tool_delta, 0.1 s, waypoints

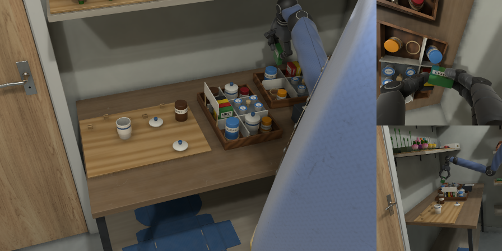R 373 829 1538, 7 91 41, -41 -35 84, 40, tips 0 -33 177, 15 21 176, -15 38 179. Base. Camera 1021, -1 63 78, 100 2 0

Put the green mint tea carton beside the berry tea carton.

R489497507498499499484t500510497i500499500m500482496 B500500500
